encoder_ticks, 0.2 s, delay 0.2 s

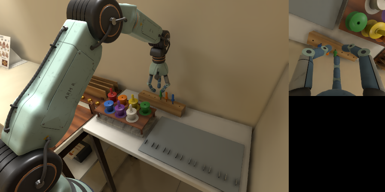R joints -7 36 76 -1 61 -84, 570 75 172, -2 0 -100, -3 100 0, 30, tips 0 -23 146, 20 12 146, -20 11 146. Torso joints 275. Base. Camera 11 -340 644, 59 55 -60, 65 -76 -5
1963,2459,2913,2034,2744,1097,30,0,-23,146,20,12,146,-20,11,146,275,0,0,2048

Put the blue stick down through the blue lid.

2021,2578,2715,2041,2814,1041,31,0,-23,146,20,12,146,-20,11,146,275,0,0,2048
